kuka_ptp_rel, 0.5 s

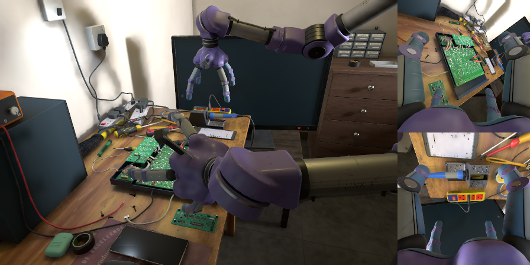R joints 28 41 74 82 -135 107, 570 -620 148, -4 -10 -99, 36 -93 8, 195, tips 0 -109 179, 109 0 179, 0 110 179, -109 0 179. L joints 40 -11 48 77 -80 118, 766 -103 155, 27 -86 -43, 4 -44 90, 195, tips 0 110 179, 110 0 179, 0 -110 179, -110 0 179. Camera 805 399 506, -15 -87 -48, -98 18 -3

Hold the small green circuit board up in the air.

R: PTP_REL {A1 -1.45, A2 1.79, A3 3.39, A4 8.23, A5 -0.97, A6 -6.73}
R: SET_thumb({thumb_x 0.0, thumb_y -0.5, thumb_z 0.1})
L: PTP_REL {A1 -4.41, A2 0.50, A3 1.38, A4 4.72, A5 8.46, A6 -2.19}
